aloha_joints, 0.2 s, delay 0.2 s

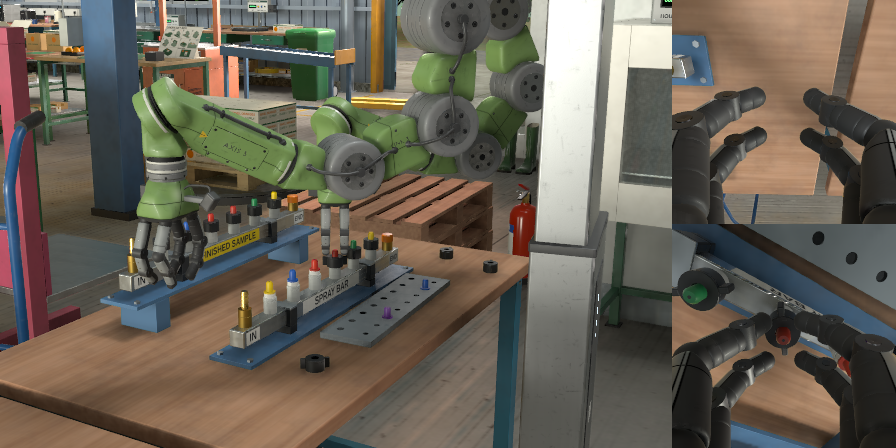R joints -38 -27 53 86 122 146 50, 339 6 124, 0 0 -100, -34 94 0, 16, tips 18 -16 147, 18 16 146, -18 16 147, -18 -16 147. L joints 41 2 55 60 111 159 -30, 426 496 204, 0 0 -100, 17 99 0, 28, tips 18 22 147, 18 -22 146, -18 -22 147, -18 22 147. Torso joints 795. Base. Camera -268 1659 633, 33 -91 -26, -94 -34 0
[0.713, 0.030, 0.964, 1.041, 1.935, 2.766, -0.517, 0.22, 0.018, 0.022, 0.147, 0.018, -0.022, 0.146, -0.018, -0.022, 0.147, -0.018, 0.022, 0.147, -0.666, -0.465, 0.918, 1.498, 2.123, 2.545, 0.867, 0.13, 0.018, -0.016, 0.147, 0.018, 0.016, 0.146, -0.018, 0.016, 0.147, -0.018, -0.016, 0.147, 0.795, 0.000, 0.000, 0.000]

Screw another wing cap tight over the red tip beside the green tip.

[0.713, 0.030, 0.964, 1.041, 1.935, 2.766, -0.517, 0.23, 0.018, 0.023, 0.147, 0.018, -0.022, 0.146, -0.018, -0.022, 0.146, -0.018, 0.022, 0.146, -0.669, -0.555, 1.081, 1.374, 2.204, 2.436, -0.025, 0.13, 0.018, -0.016, 0.147, 0.018, 0.016, 0.146, -0.018, 0.016, 0.147, -0.018, -0.016, 0.147, 0.795, 0.000, 0.000, 0.000]
